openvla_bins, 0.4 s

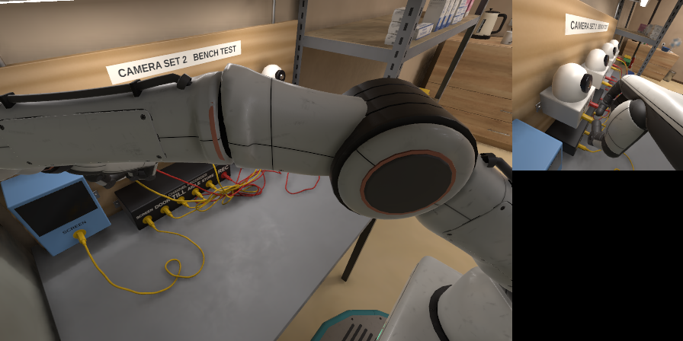R -279 6 534, -21 51 84, 65 -57 51, 2, tips 25 50 155, 25 83 158, 9 64 89, -15 62 80, -32 59 72. Base. Camera 1344, 0 -78 -63

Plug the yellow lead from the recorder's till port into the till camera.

171 141 83 129 131 132 57 126 114 130 126 142 129 128 127 139 128 125 136 129 125 136 128 128 128
